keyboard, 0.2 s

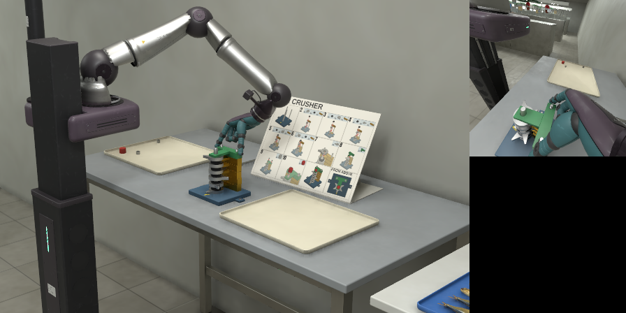R -19 662 2212, -35 88 -31, -67 0 74, 71, tips 16 -13 123, 15 103 125, 6 45 64, -10 43 56, -22 41 52. Base. Camera 813, 0 30 95, 100 0 0

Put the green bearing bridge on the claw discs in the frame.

> r28 w1 z2 thumb -1 1 1 index 0 -1 1 middle 0 1 2 ring 0 -1 4 little 0 -1 3
